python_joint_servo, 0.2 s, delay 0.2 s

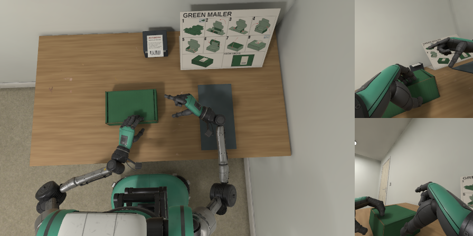R joints 30 37 -7 88 134 -59 -49, 560 -176 931, 7 93 -36, 60 25 76, 71, tips 15 -12 123, 16 105 124, 6 43 75, -10 41 68, -21 38 63. L joints 37 34 -61 129 -28 -57 86, 491 -37 868, 57 -46 -68, -77 -3 -63, 48, tips 15 -15 124, 21 -78 126, 4 -78 125, -12 -80 122, -27 -80 109. Torso joints 177. Base. Camera 324 -196 1928, 18 -1 -98, -3 -100 0
right.servo_j([0.516, 0.652, -0.130, 1.532, 2.331, -1.030, -0.863])
right.gripper.move(0.071)
right.move_thumb(0.015, -0.012, 0.123)
right.move_index(0.016, 0.105, 0.124)
right.move_middle(0.006, 0.043, 0.075)
right.move_ring(-0.010, 0.041, 0.068)
right.move_little(-0.021, 0.038, 0.063)
left.servo_j([0.637, 0.597, -1.068, 2.246, -0.491, -0.997, 1.502])
left.gripper.move(0.048)
left.move_thumb(0.015, -0.015, 0.124)
left.move_index(0.021, -0.078, 0.126)
left.move_middle(0.004, -0.078, 0.125)
left.move_ring(-0.012, -0.080, 0.122)
left.move_little(-0.027, -0.080, 0.109)
torso.move(0.177)
base.move(0.000, 0.000, 0.000)

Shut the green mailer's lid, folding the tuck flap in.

right.servo_j([0.573, 0.603, -0.211, 1.575, 2.158, -0.697, -0.882])
right.gripper.move(0.049)
right.move_thumb(0.015, 0.005, 0.124)
right.move_index(0.015, 0.087, 0.125)
right.move_middle(0.006, 0.044, 0.075)
right.move_ring(-0.010, 0.041, 0.066)
right.move_little(-0.021, 0.039, 0.060)
left.servo_j([0.726, 0.646, -1.031, 2.298, -0.287, -1.008, 1.407])
left.gripper.move(0.030)
left.move_thumb(0.015, -0.026, 0.124)
left.move_index(0.021, -0.071, 0.126)
left.move_middle(0.004, -0.072, 0.125)
left.move_little(-0.027, -0.075, 0.109)
